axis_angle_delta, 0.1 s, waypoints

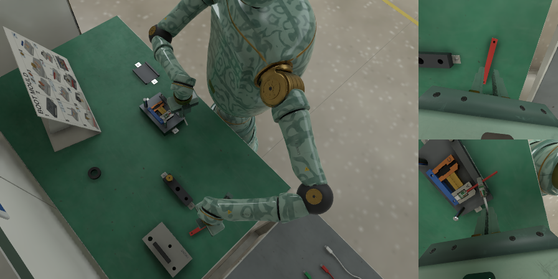R 284 41 93, -1 0 -100, -100 -8 1, 3. L 336 474 68, -1 0 -100, -20 98 0, 18. Base. Camera 495 605 1162, -23 -36 -90, -93 35 10

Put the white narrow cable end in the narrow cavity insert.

right position: 0.5 -1.7 0.1; rotation: 0.00 0.00 1.00 16.5; gripper: 0.0
left position: 0.0 0.1 0.0; rotation: 0.16 0.04 -0.99 0.7
base: 0.0 0.0 -0.1
